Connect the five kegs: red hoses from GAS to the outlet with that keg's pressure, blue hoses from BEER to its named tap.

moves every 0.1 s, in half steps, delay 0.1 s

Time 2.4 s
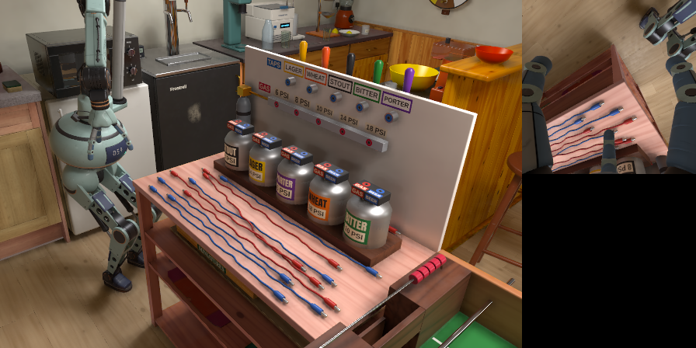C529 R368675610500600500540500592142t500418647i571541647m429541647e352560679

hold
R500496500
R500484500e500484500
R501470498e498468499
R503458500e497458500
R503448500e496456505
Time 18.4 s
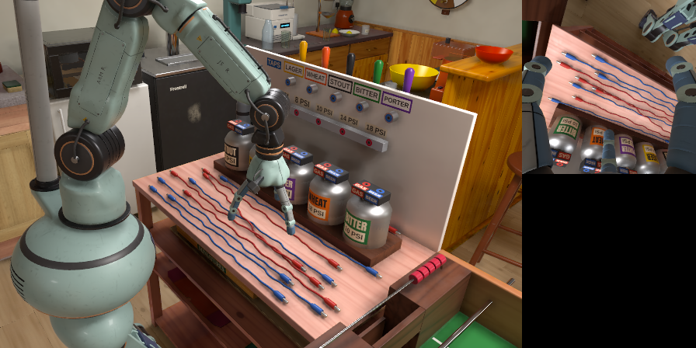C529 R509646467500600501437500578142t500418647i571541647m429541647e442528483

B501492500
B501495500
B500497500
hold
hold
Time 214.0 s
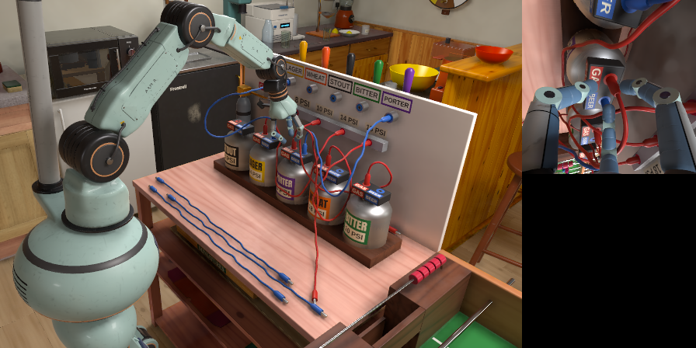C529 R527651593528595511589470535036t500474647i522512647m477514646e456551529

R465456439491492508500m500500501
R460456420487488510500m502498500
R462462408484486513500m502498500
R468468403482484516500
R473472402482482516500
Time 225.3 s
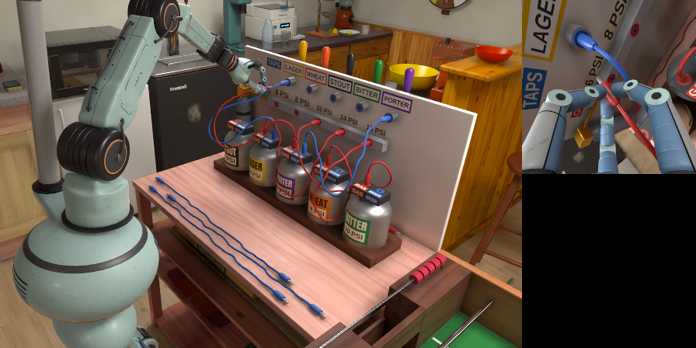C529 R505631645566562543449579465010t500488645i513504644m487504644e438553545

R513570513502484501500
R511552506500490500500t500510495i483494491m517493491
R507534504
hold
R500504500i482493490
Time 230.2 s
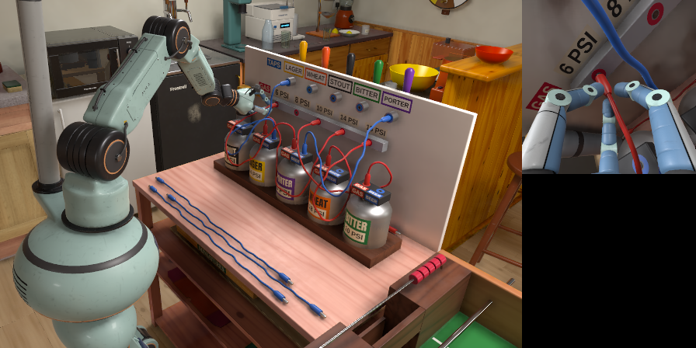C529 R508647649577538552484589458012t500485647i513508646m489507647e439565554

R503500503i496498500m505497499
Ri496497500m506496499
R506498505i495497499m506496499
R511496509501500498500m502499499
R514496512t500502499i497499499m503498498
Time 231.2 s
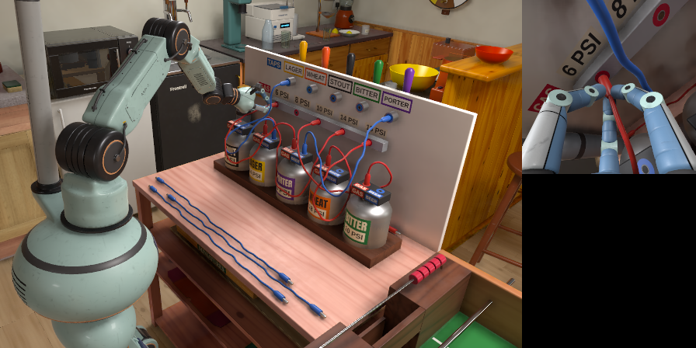C529 R509647650577538552484589458007t500487646i509506647m492506647e440567555

R520500514
hold
hold
hold
R506498505t500501499i493494497m508493496
R498496499t500495500i501499498m499498498
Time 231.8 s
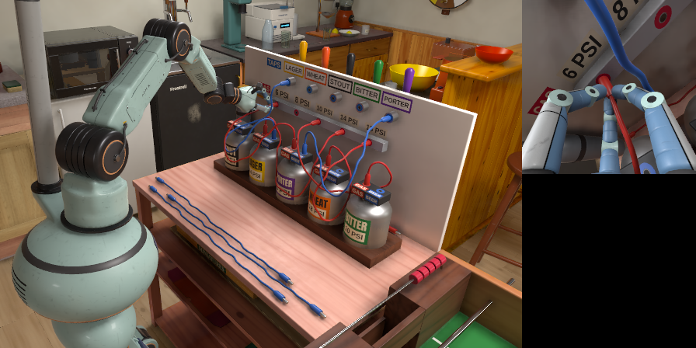C529 R510646651577538552484589458007t500488645i509507647m492507647e440567555

R498496499t500489501i510504499m489504499
R498494499t500487502i513506500m486506499
R489490494i514507501m486507500
R480484486500502500500i511505501m493504501
R471474473500504500500i507503500m497502500
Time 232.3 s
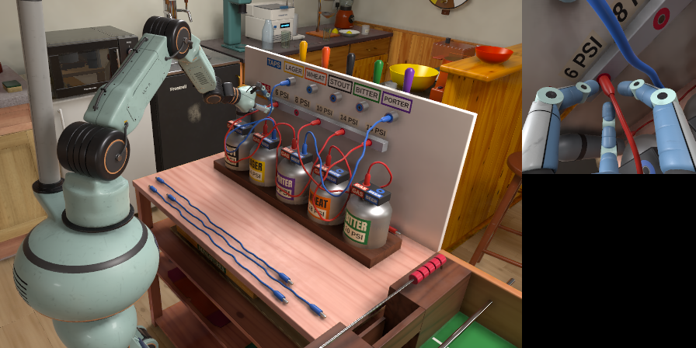C529 R509645650577538552484589458031t500476647i520512646m480511646e439565554

R462470458500506503500i505501500
R455468439502512504500i502500500
R452468421502520504500
R453472409502524504500i499500500
R460480404503526505500i498499500
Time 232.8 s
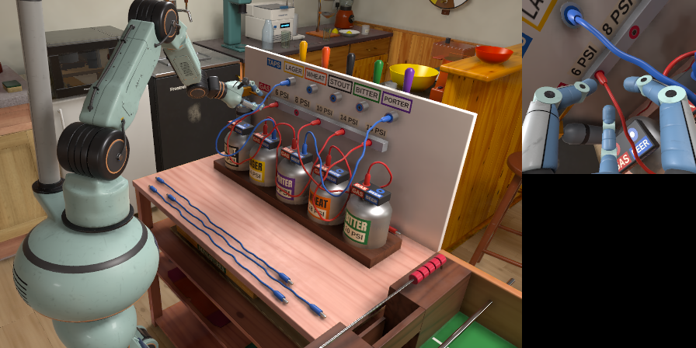C529 R497636633581539543478590462039t500474647i527514646m477513646e430549544

R464486402502528507500i497499500
R467488399502530507500i497499500
R469492399502528504500
R475496399502528504500
R479502397502528507500i499500500
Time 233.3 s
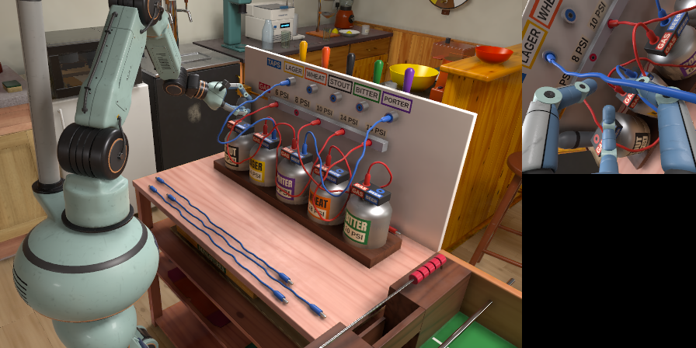C529 R488633606588542524465589471036t500474647i523513646m477513646e424539534

R485508396502530507500
R492514394503530505500
R498520397503528505500
R505528397502528507500
R511532400501528506500
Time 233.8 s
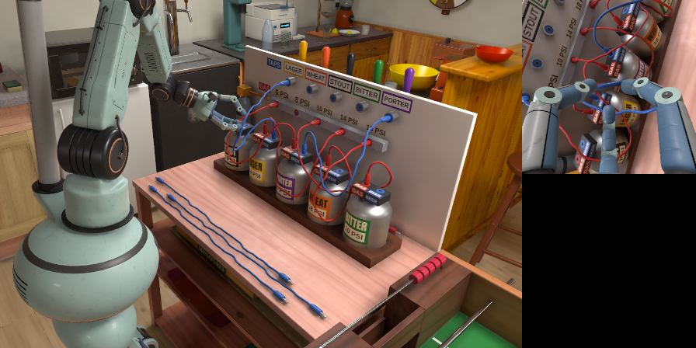C529 R485636580589546505456588483036t500474647i522513646m477513646e423535527

R514536402501528506500
R520542404503528505500
R523546410503528505500
R529550412502528507500
R532552415502528507500
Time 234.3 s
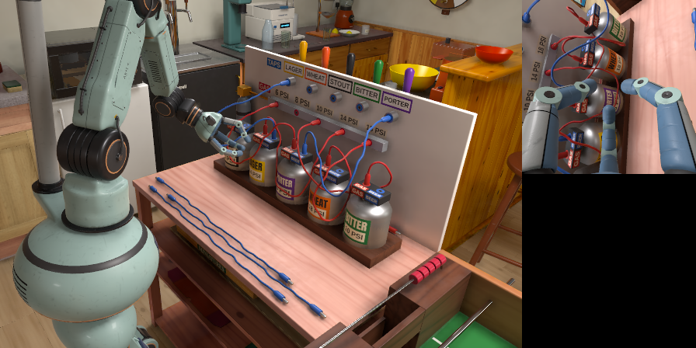C529 R490647550584551482448586499036t500474647i522513646m477513646e430536527

R535554417503528505500
R538556420503528505500
R538558423502526504500
R540562424502526504500
R541562425502526507500
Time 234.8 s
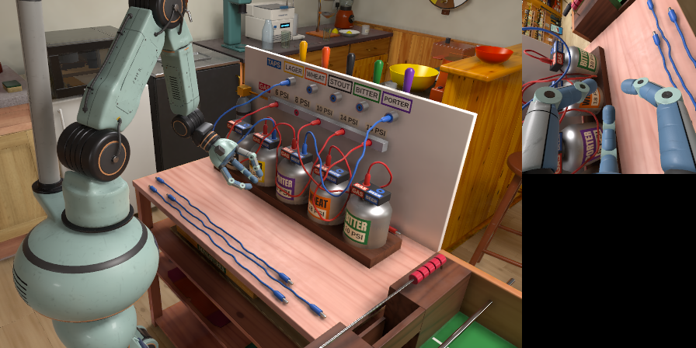C529 R500663527574555462446583515036t500474647i522513646m477513646e446545531

R540562427503526505500
R539566428503526505500
R539570431503526505500
R536572431503528505500
R534576437503526505500
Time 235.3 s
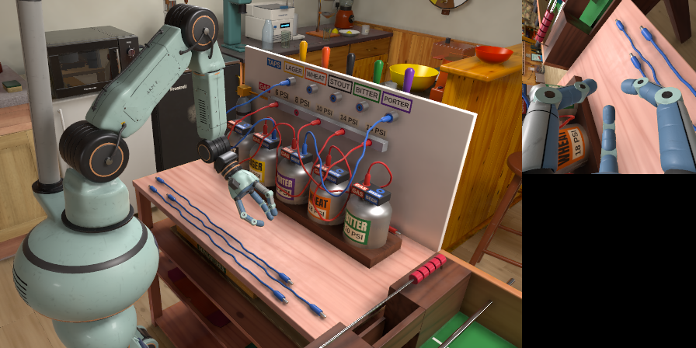C529 R510680509561560448447580530036t500474647i522513646m477513646e462556530

R532578443503524505500
R526572456502522504500
R520562470503516503500
R513546482503510503500
R506534489502506501500
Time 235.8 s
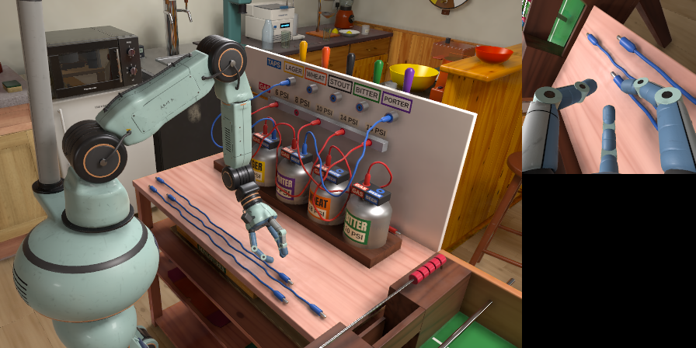C529 R517700495546563438452577543036t500474647i522513646m477513646e478573527

R501518496
hold
R500498500
hold
hold
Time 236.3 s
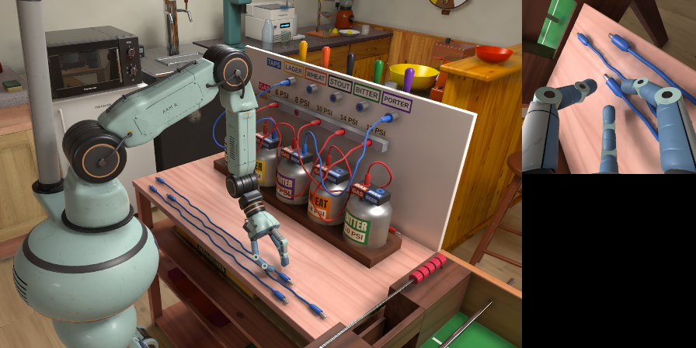C529 R518704493544564437453576544036t500474647i522513646m477513646e481577527

R509504486508498491500t500505499i496498500m504498500
R516510477513498485500
R511514483509498489500i496498500
R504516495504500495500t500502499i497498499m503498499
R502518501t500509497i489493495m511493495
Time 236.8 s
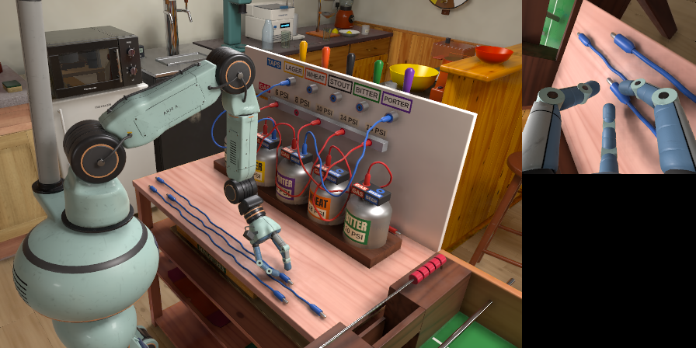C529 R521706490549564441458577549028t500479646i519511646m480511646e483579524

R503518503t500502500i497498499m503498499
R509510508t500507498i490494496m510495496
R513504513t500495502i505503503m495503503
R514504514t500496502i506504503m495503503
R514508512i507505503m494504503
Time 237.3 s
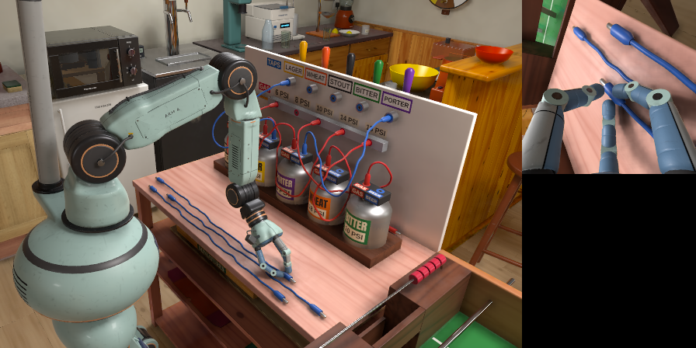C529 R522710492549564441459577549013t500485645i512506644m487507644e484582525

R511514509i505506503m497502501
R509518505i503507503
R506516502i503508503
Ri500506501
Ri500506501
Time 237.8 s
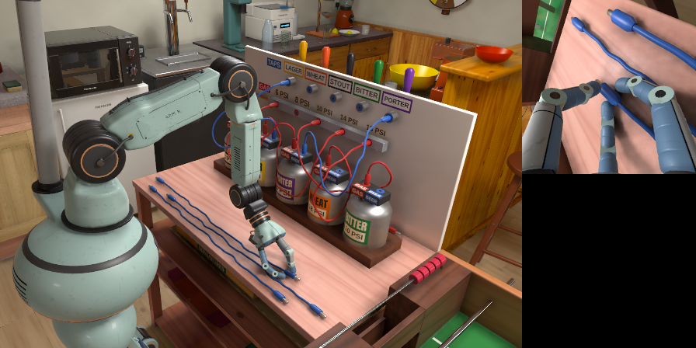C529 R524712494549564441458577549023t500480647i521505646m484506645e485585526

Ri500507502m497506503
Rt500506500i494505501m501503503
Ri493504501m502502503
Rt500506499i493503500m503502501
Rt500502499
Rt500507497i490500496m508499497
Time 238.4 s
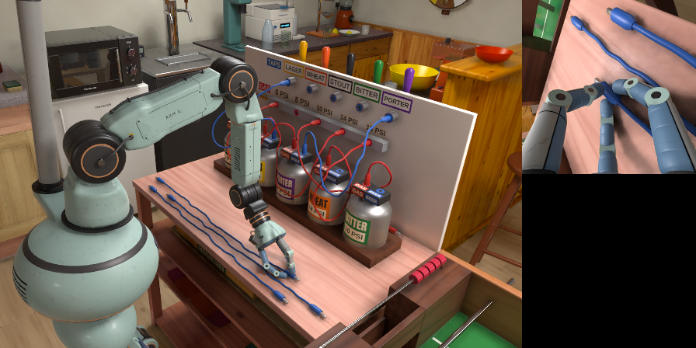C529 R524712494550564442458577549014t500485646i516504646m487504645e485585526

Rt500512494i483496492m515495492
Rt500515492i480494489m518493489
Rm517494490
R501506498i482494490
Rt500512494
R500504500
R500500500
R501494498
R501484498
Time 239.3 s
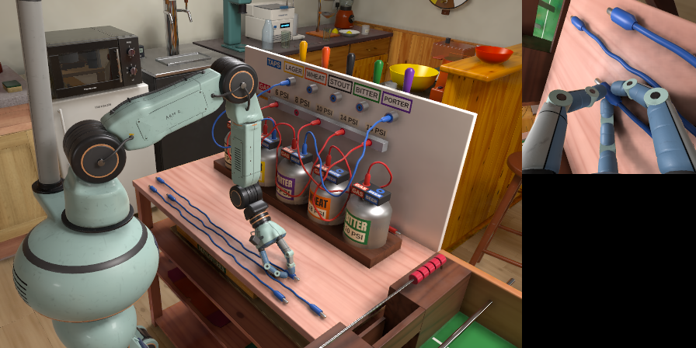C529 R525712494550564441459577549010t500488645i514503645m488504645e485585526

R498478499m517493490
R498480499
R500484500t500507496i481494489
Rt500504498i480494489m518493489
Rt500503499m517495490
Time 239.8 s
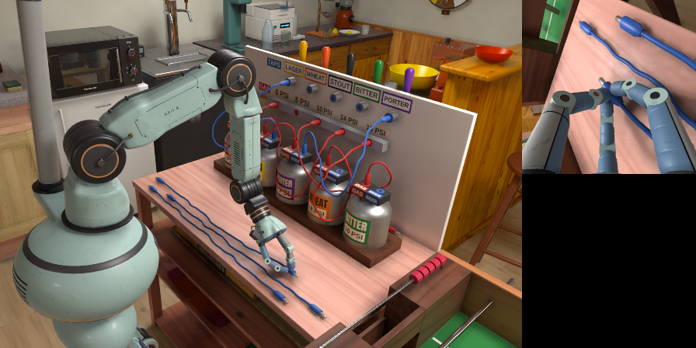C529 R525707494550564442458577549005t500494642i514503645m489502644e483580525

R500500500t500499502i486498494m512498495
Ri487499495m512499495
Rt500498501
Rt500498501i489500496m509501496
Rt500496502i491501497m507502498
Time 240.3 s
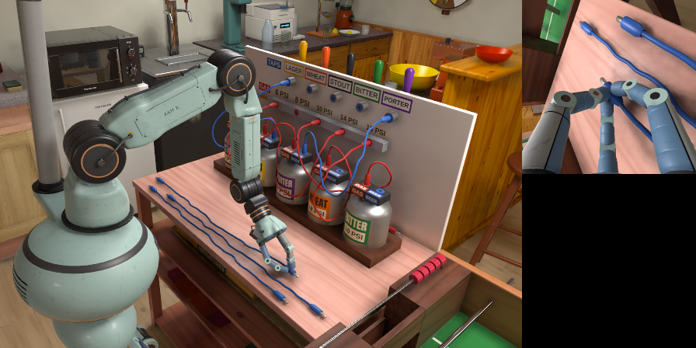C529 R525707494550564442458577549006t500492644i514503645m489503645e483580525

R500506500t500496502i493502498m506503498
R500518500t500498500i496502499m502501499
R500524500t500497501i498503501m500502501
R500516500m501501501
Ri497502501
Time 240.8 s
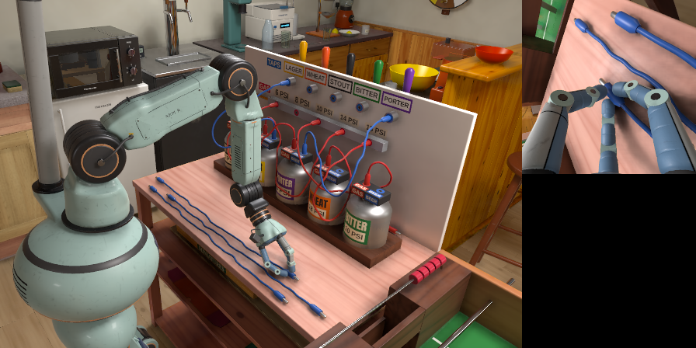C529 R525711494549564441458577549011t500488646i514505646m487506646e484583525

R500502500
Ri496503501m503502501
Ri496504500m503503500
Rt500490500i505510500m494508500
Rt500487500i509513499m490511499
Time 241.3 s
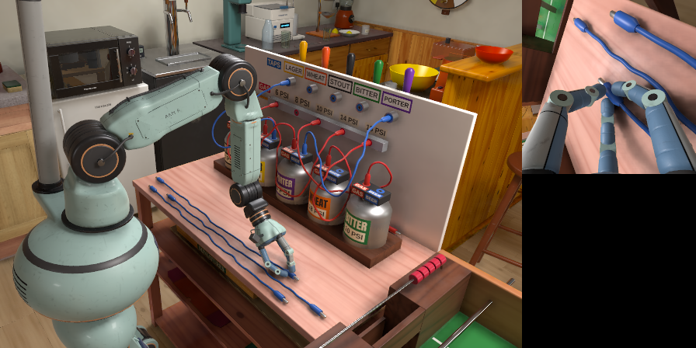C529 R524710494550564441458577549014t500485647i514506647m486506647e484583526

Ri511513499m489512499
Ri509509500m492507500
Ri508507501m494506501
Ri507507502m495505502
Ri507506502
Ri507506503
